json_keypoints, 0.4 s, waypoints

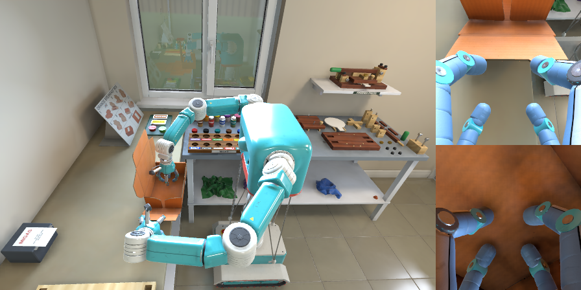R 509 10 15, 0 -1 -100, 0 -100 1, 40, tips 0 -27 123, 27 0 123, 0 27 123, -26 0 123. L 508 360 118, -2 -76 -64, -71 -44 55, 55, tips 0 34 123, 34 0 123, 0 -34 123, -34 0 123. Base. Camera 331 896 877, -7 -81 -58, -100 4 5
{"right": {"points": [508.8, 10.2, 135.2, 509.1, 39.6, 15.1, 509.0, -20.3, 15.4], "thumb": [0.0, -26.6, 123.2], "index": [26.7, 0.0, 123.1], "middle": [0.0, 26.6, 123.1], "ring": [-26.5, 0.0, 123.1]}, "left": {"points": [511.0, 451.8, 195.3, 481.6, 343.5, 138.6, 535.2, 376.8, 97.4], "thumb": [0.0, 34.5, 122.9], "index": [34.1, 0.0, 123.1], "middle": [0.0, -34.2, 123.2], "ring": [-34.0, 0.0, 123.1]}, "base": [0.0, 0.0, 0.000]}

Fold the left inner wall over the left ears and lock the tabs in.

{"right": {"points": [508.3, 10.3, 124.7, 508.6, 40.5, 4.3, 508.6, -23.1, 5.1], "thumb": [0.0, -30.5, 124.5], "index": [29.4, 0.0, 124.0], "middle": [0.0, 26.5, 123.3], "ring": [-31.5, 0.0, 125.1]}, "left": {"points": [513.7, 453.3, 176.5, 483.2, 347.0, 116.7, 537.5, 380.6, 76.7], "thumb": [0.0, 35.2, 123.1], "index": [34.0, 0.0, 123.5], "middle": [0.0, -34.4, 123.2], "ring": [-33.7, 0.0, 123.1]}}
